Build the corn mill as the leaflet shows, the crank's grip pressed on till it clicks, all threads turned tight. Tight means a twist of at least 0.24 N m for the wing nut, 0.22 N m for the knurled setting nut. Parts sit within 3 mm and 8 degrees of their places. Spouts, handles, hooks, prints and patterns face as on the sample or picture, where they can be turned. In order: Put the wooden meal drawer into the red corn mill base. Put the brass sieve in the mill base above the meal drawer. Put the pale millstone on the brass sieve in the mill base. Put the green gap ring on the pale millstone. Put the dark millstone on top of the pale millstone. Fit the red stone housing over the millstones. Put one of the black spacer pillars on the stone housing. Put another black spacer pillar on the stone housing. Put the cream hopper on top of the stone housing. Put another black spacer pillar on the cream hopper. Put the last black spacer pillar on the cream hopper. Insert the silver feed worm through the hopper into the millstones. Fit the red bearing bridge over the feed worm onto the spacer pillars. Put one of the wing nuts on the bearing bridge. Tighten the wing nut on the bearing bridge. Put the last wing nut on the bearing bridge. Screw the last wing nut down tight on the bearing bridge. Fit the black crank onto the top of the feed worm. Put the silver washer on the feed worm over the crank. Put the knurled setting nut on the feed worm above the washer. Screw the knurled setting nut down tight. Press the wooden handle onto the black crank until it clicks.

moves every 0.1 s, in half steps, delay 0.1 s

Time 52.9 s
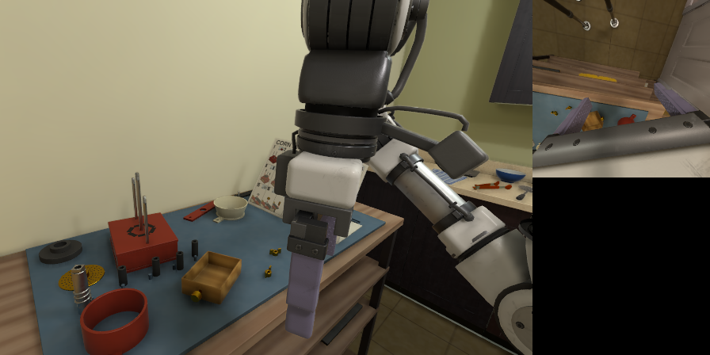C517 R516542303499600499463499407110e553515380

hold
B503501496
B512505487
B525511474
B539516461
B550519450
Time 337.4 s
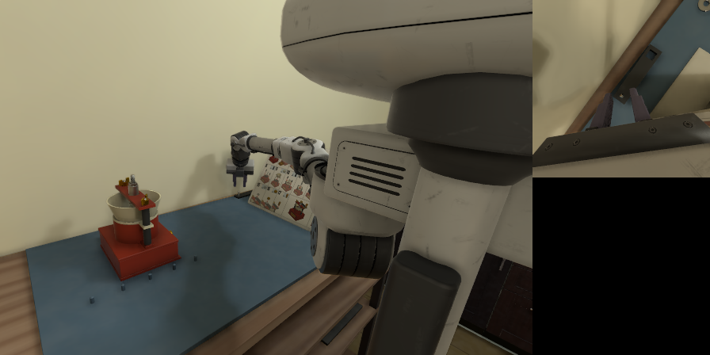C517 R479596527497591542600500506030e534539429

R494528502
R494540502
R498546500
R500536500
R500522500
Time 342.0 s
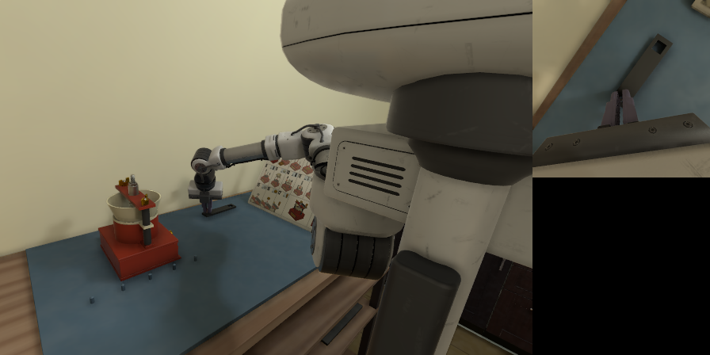C517 R454606476496591541600501506007e539529427

R500502500
hold
hold
R500500500500500500538
hold
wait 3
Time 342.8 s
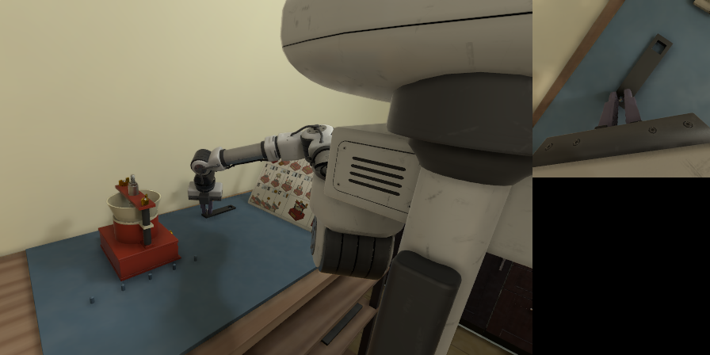C517 R454607476496591541600501506027e539529427

hold
hold
hold
R504492504
R508476508
R516466516494510500500
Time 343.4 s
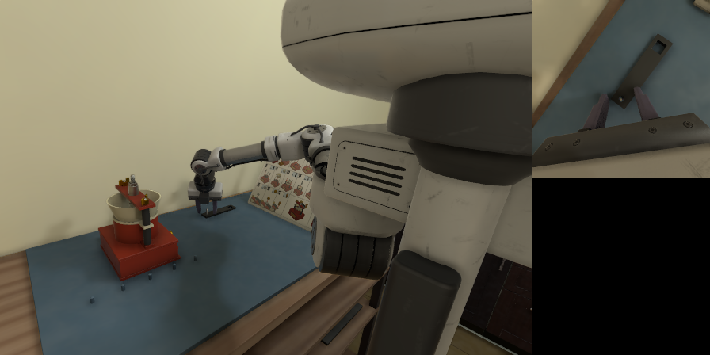C517 R454606476496591541600501507045e540528427

R524470520486526500500
R530480524478544502500
R532488526472556504500
R532490526470564508500
R530492524470566512500
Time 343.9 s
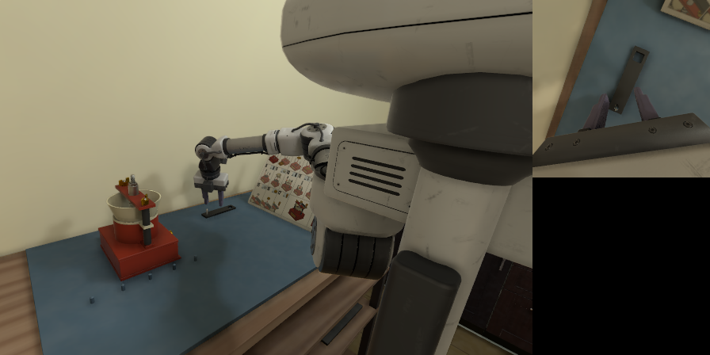C517 R461600482505597525597502474045e537530427

R528494524472560512500
R524496524478550512500
R520498520484540512500
R516498518490528510500
R512498512494518506500
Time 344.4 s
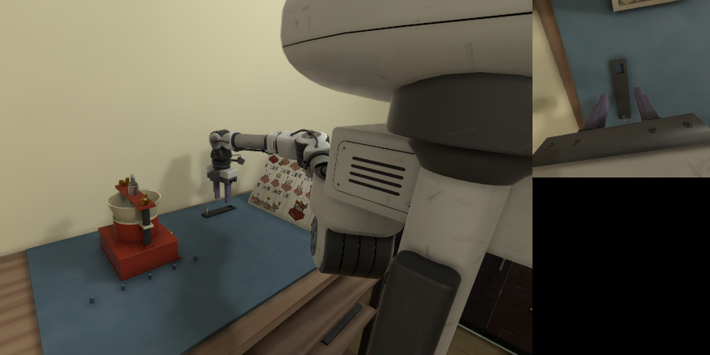C517 R467598488501600503575502434045e536535428

R504500506
hold
R500500500500500500500
hold
hold
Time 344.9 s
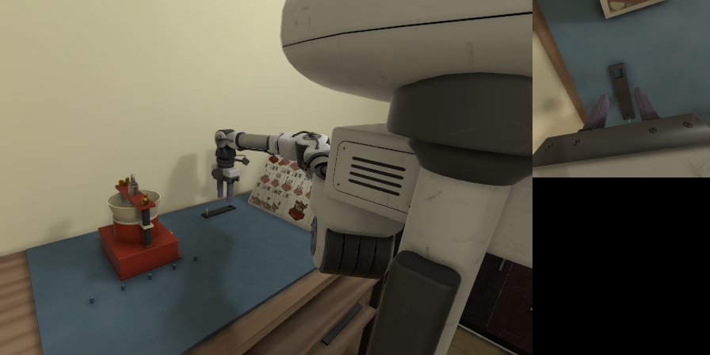C517 R468598489499600501571502430045e536535428

hold
R500516502
R500532502
R500548500
R500550500
R500542500
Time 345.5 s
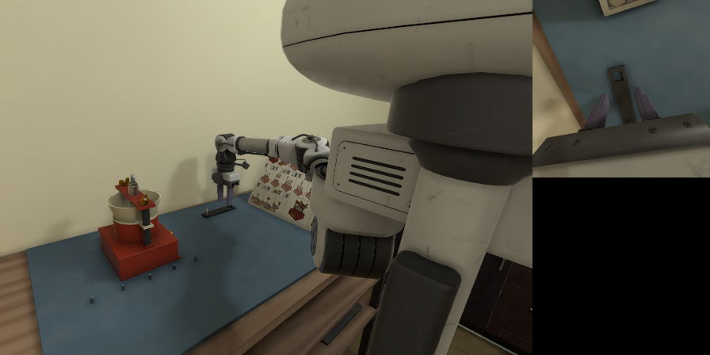C517 R468605489499600501571502430045e536539429

R500526500
hold
hold
R500500500
hold
hold
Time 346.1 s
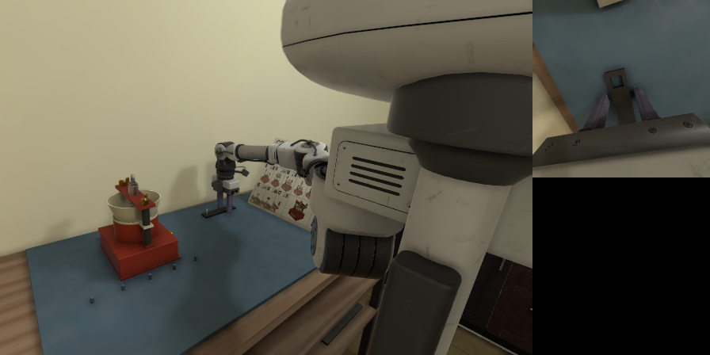C517 R468610489499600501571502430045e536541429

R500500500500500500460
R500500500500500500460
R500500500500500500460
hold
R500500500500500500465
hold
R500494500
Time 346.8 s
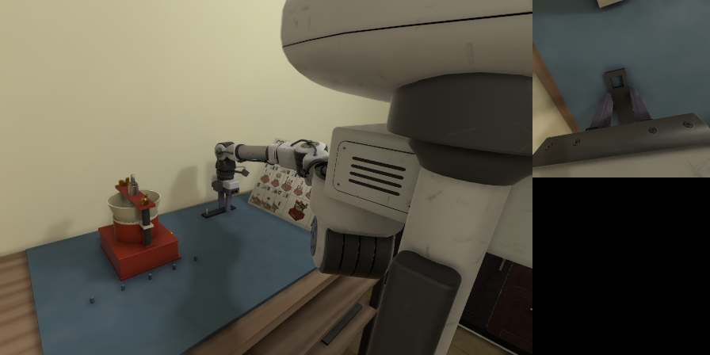C517 R468610489499600501571502430030e536541429

R500484500
R500472500
R500466500
R500470500
R500480500
